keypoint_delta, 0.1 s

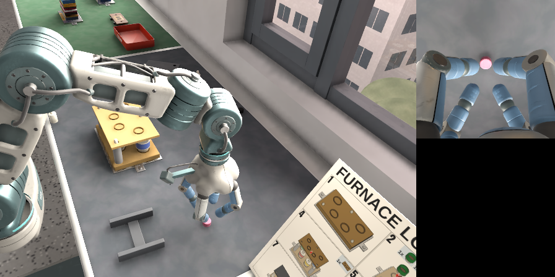R 40 605 476, 0 100 0, 37 0 93, 34, tips 0 -25 157, 27 0 156, 0 28 156, -26 0 156. Base. Camera 667, 4 64 76, 100 -6 0

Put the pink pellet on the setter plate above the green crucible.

R500501500502500504498500496t500501500i499500500m500499500r501500500 B500500500
